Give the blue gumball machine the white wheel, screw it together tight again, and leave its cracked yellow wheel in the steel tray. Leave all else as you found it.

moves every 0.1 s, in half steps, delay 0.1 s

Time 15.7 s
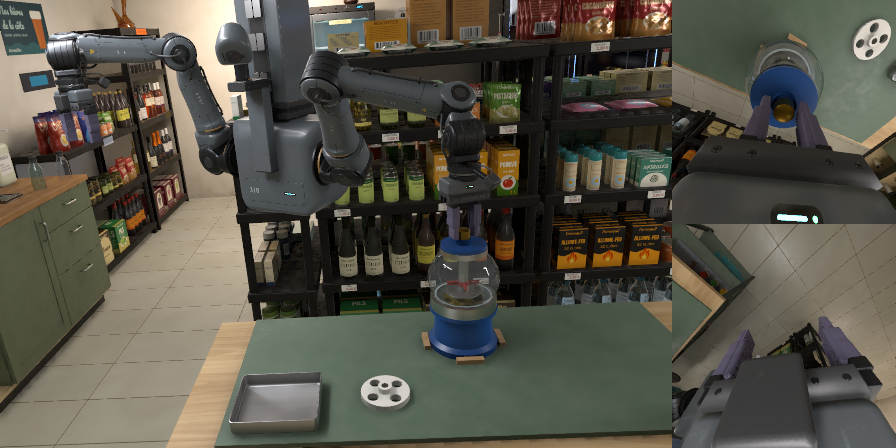C520 R329558592500600500414500552094e386507641 L564613513500600500401500485037e494527541

L499500501501608501500e501508493
L500500500501610501500e504500498
L500502500500610500500e504496501
L500502500500610500500e501498501
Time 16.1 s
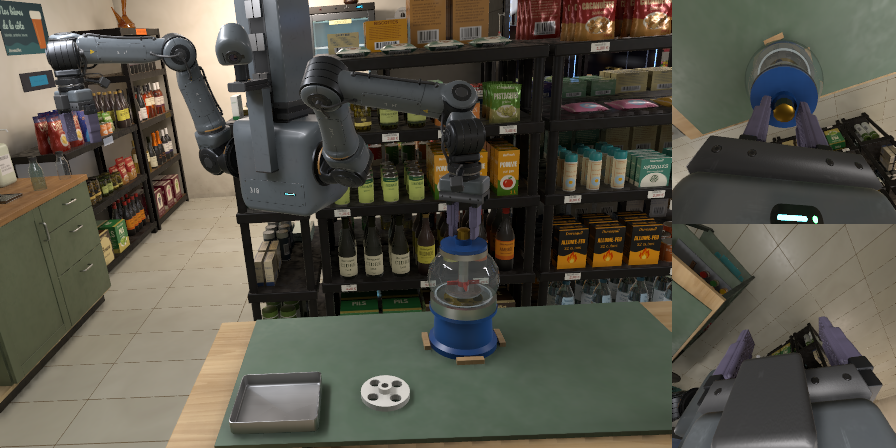C520 R329558592500600500414500552094e386507642 L564613513500600500422500563037e494529539

L500500500501610501500e500504497
L500498500501610501500e503500500
L500500500500608500500e500500500
L500500500500610500500e500498503
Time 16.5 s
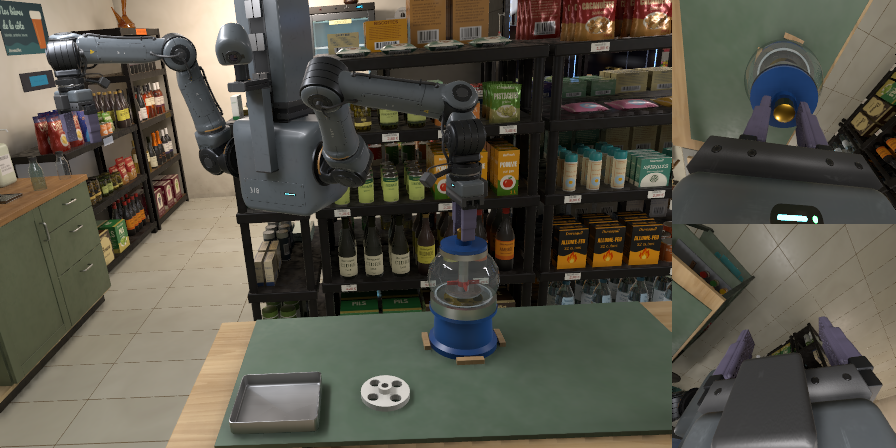C520 R329558592500600500414500552094e386507642 L564613513500600500495499600037e494529539

L500500500500610500500
L500500500500600500480e498506493
L500500500500560500500
L500500500500516500500
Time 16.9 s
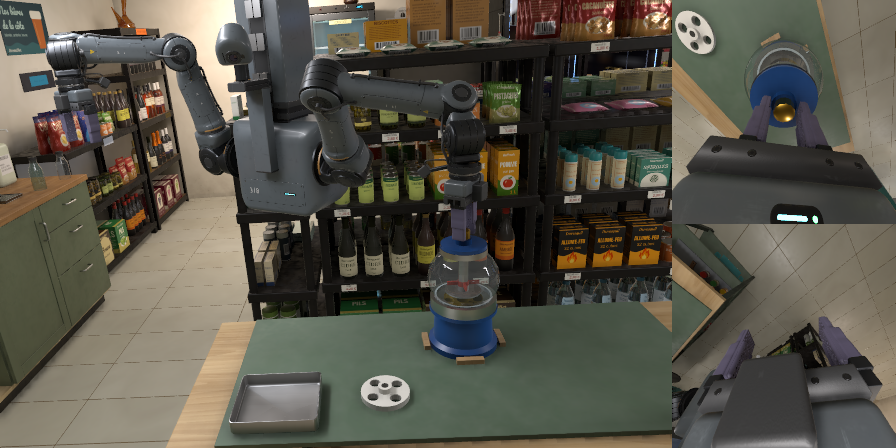C520 R329558592500600500414500552094e386507641 L564613513500600500572500569037e493529538

hold
hold
hold
hold
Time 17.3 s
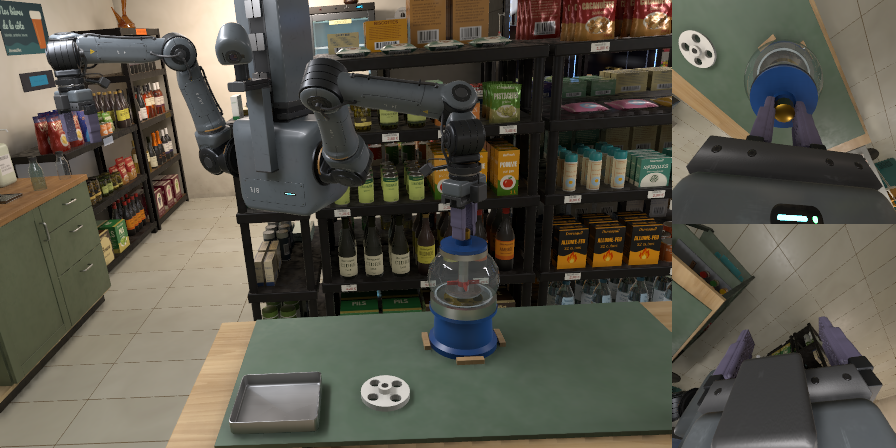C520 R329558592500600500414500552094e386507641 L564613513500600500574500568027e493529538

hold
L500500500500454500500e506486514
L500500500500406500500
L500500500500390500500
L500500500500392500500
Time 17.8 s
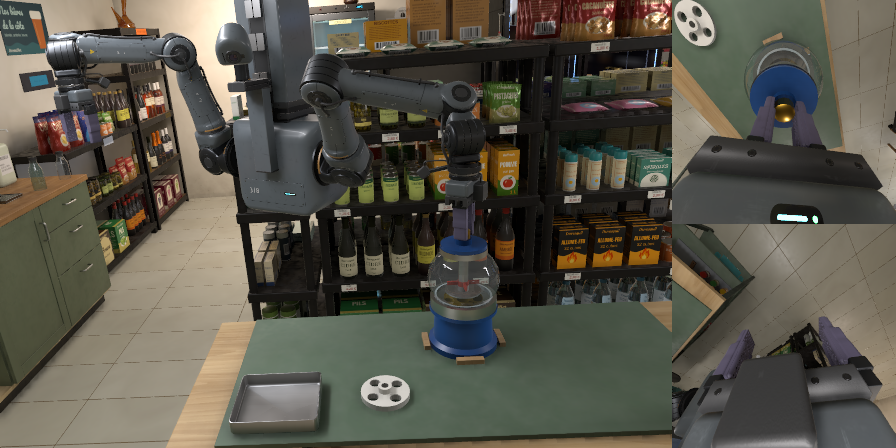C520 R329558592500600500414500552094e386507641 L564613513500600500536500593027e495526542

L500500500500392500500e511476527
L500500500500390500500
L500500500499390499500
L500500500499392499500e511478527
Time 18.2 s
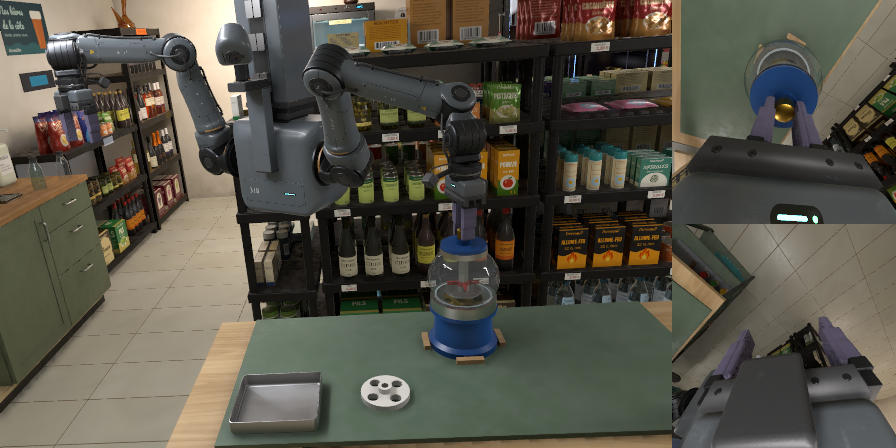C520 R329558592500600500414500552094e386507642 L564613514500600500455499589027e497521547

L499500499499392499500
L499500499499390499500
L501500499499390499500e515480528
L501498499499390499500
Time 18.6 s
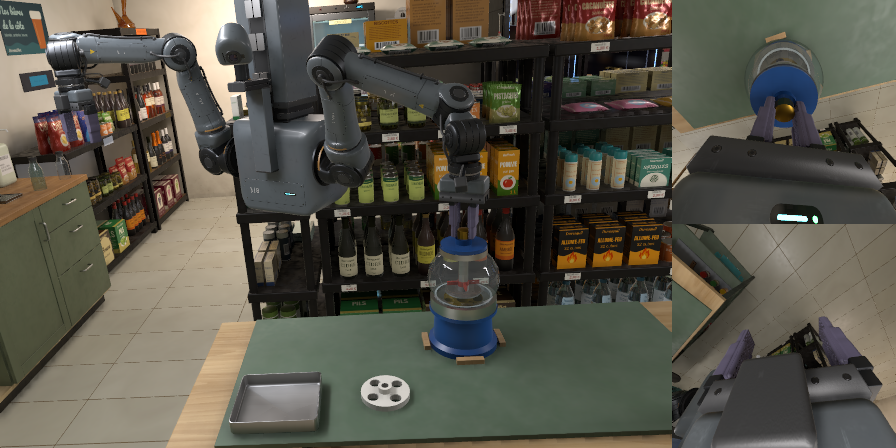C520 R329558592500600500414500552094e386507641 L564613514500600500404500527027e500517553

L501498499499390499500
L501498499499392499500
L501498499499392499500e508492515
L501498499499390499500e502496507
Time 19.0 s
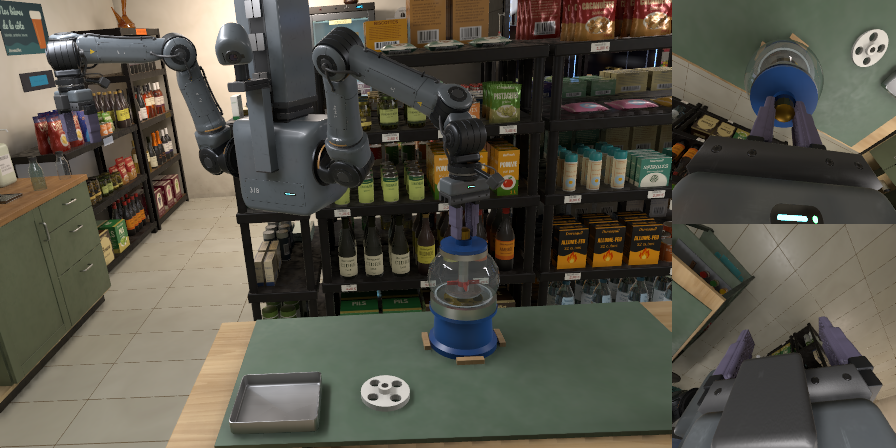C520 R329558592500600500414500552094e386507642 L564613514499600500415500447027e503514558

L501498499500390497500e497498503
L501498499500390497500e499498504
L501498499500390497500e499500501
L501498499500392500500e497502497
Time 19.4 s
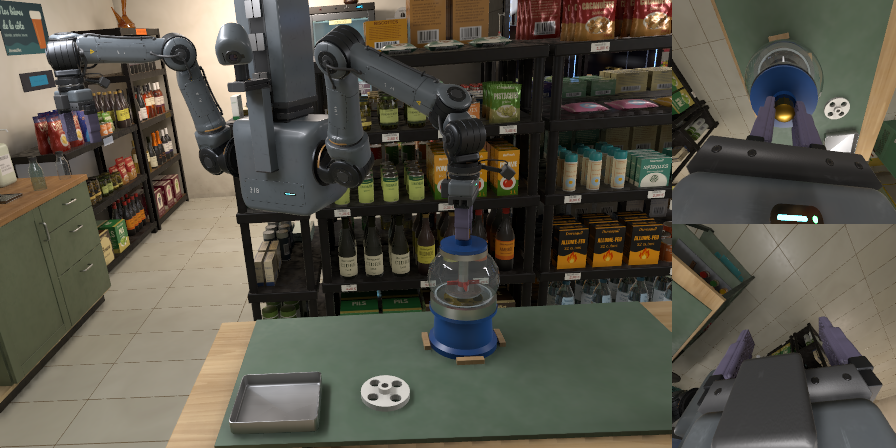C520 R329558592500600500414500552094e386507642 L564613513500600500482500402027e503513559

L501498499500392500500
L501498499501390499500e499500499
L500498500501390499500e497500497
L500498500500390500500e499500499
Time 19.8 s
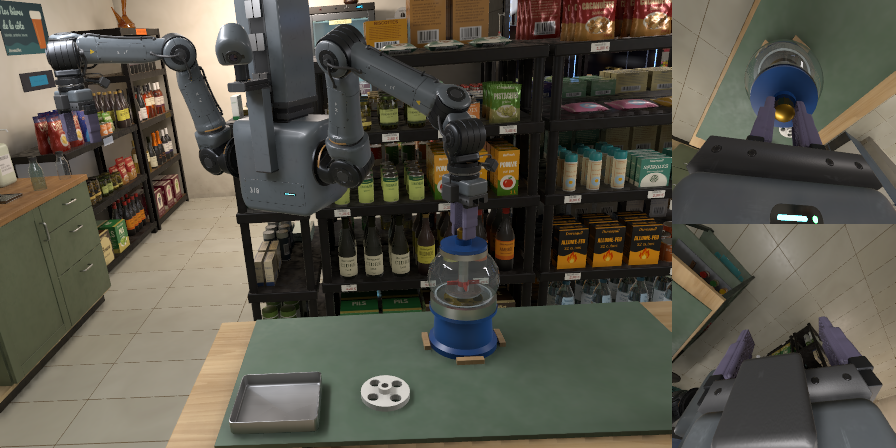C520 R329558592500600500414500552094e386507642 L564613513500600500552500415027e503513559

L500498500500390500500
L500498500500398500510
L500498500500438500500
L500498500500478500500
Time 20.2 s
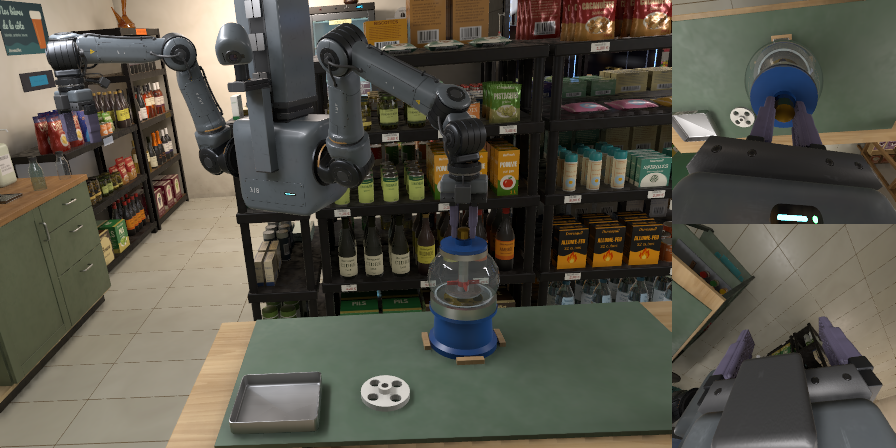C520 R329558592500600500414500552094e386507641 L564613513500600500599500485027e506512561

hold
hold
hold
L501502501500548500500
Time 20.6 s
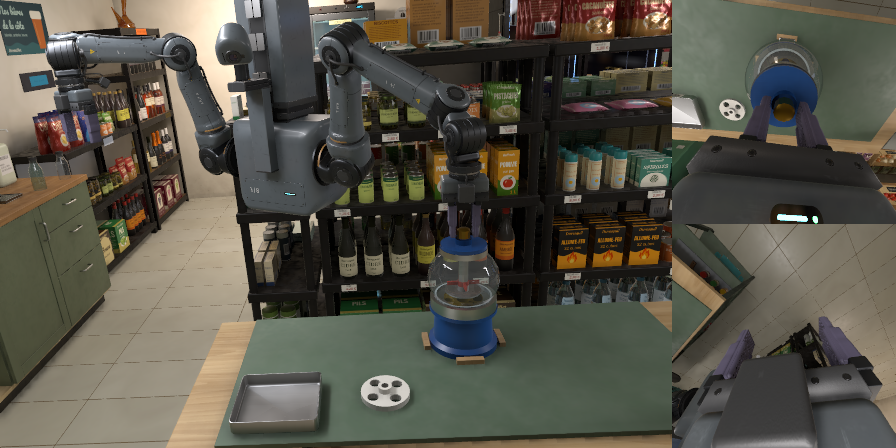C520 R329558592500600500414500552094e386507641 L564612513500600500599500489037e506512562

L501502501500594500500
L500500500500608500500
L499500499500608500500
L500500500500610500500
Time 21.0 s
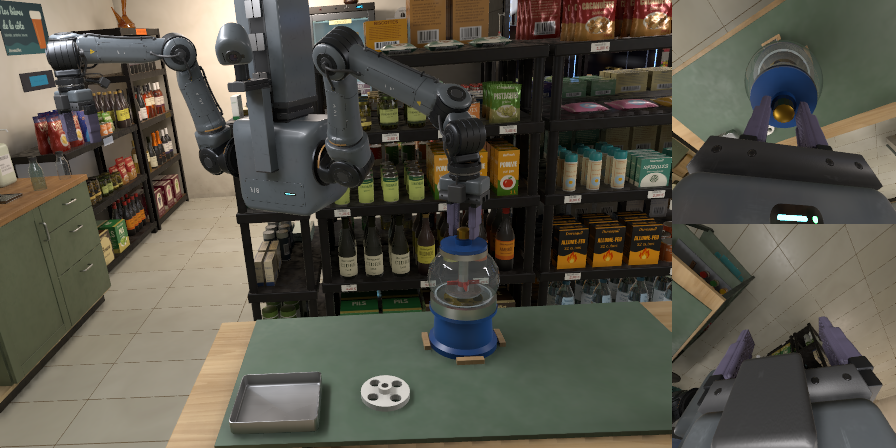C520 R329558592500600500414500552094e386507641 L564612513500600500564500423037e501515556

L500500500500610500500
L501500499500610500500
L501500499500610500500e489516479
L500500500500608500500
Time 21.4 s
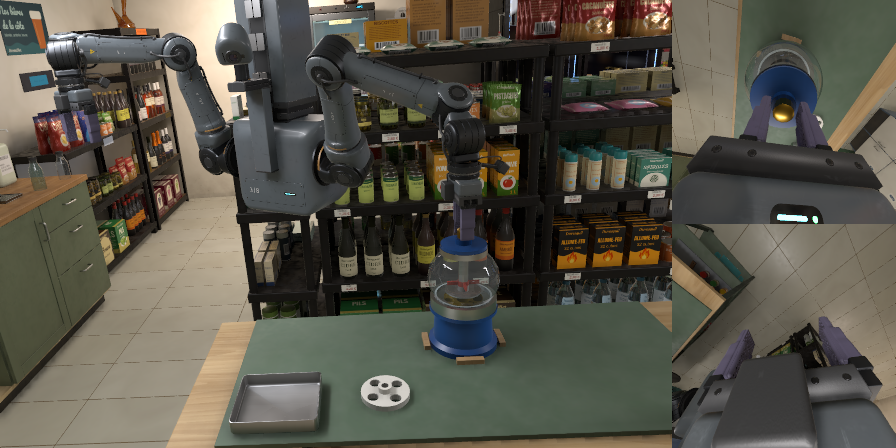C520 R329558592500600500414500552094e386507641 L564612513501600500496500400037e498518551

L499500501500608500500
L500500500501610501500
L500500500501610501500
L500500500500610500500
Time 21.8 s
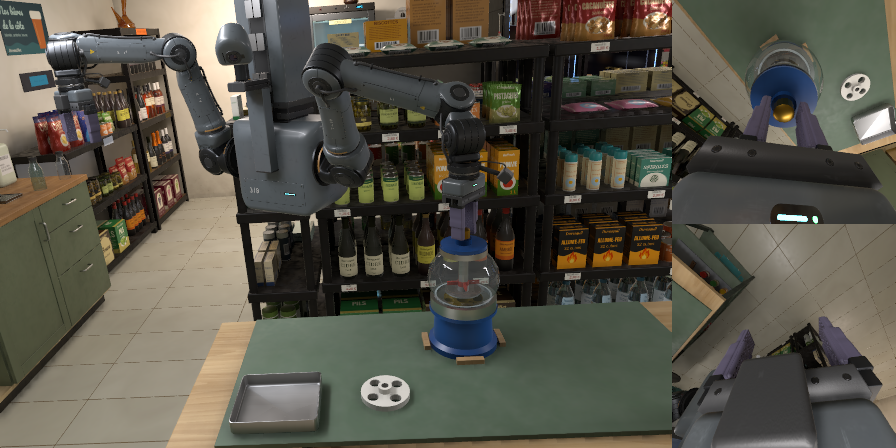C520 R329558592500600500414500552094e386507642 L564612513500600500423500436037e496522546

L500500500500610500500e494518480
L500500500500610500500
L500500500500608500500
L500502500501608501500e501508490
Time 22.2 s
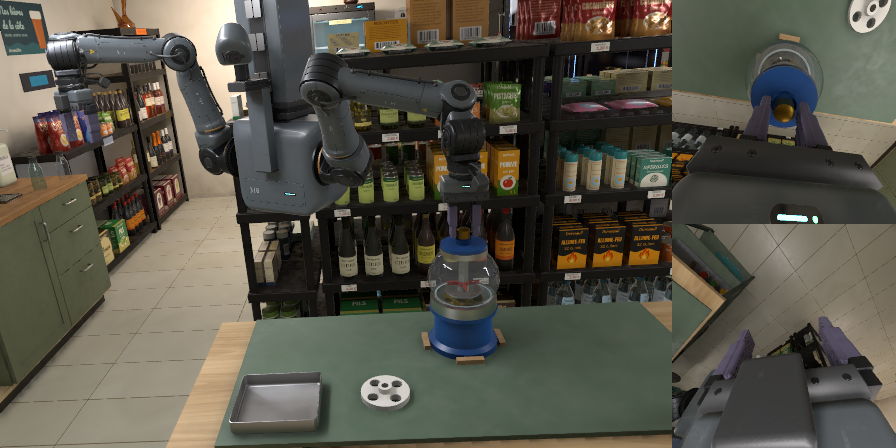C520 R329558592500600500414500552094e386507641 L564612513500600499401500514037e494527541

L500500500501610501500e506498500
L500500500500610500500e501502499
L500500500500610500500e501500501
L500500500501610501500e503500500
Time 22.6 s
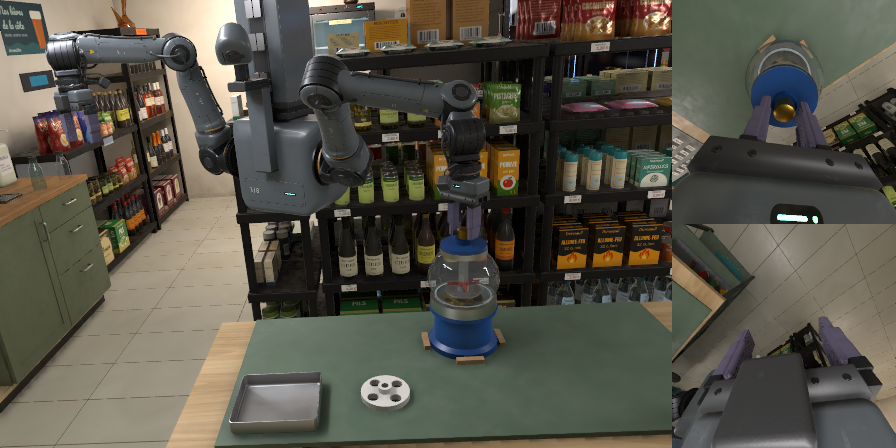C520 R329558592500600500414500552094e386507641 L564612513500600500444500583037e493529539

L500500500501610501500e503498503
L501500501500610500500
L500500500500610500500e500500500
L500500500500608500500e500498500
